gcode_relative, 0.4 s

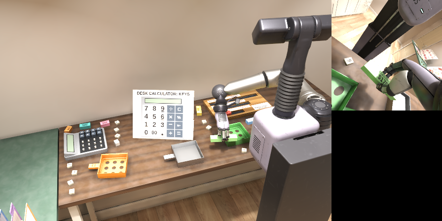R 333 47 92, 0 0 -100, -96 27 0, 22, tips 13 21 104, 20 55 105, 5 56 105, -8 34 51. Base. Camera -584 558 995, 78 -21 -59, -29 -95 -5

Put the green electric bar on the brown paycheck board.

G91 G1 X55.8 Y-28.3 Z1.2 A0.0 B-0.1 C-32.1 S7.1
M100 (ring) 0.0 0.0 -1.0
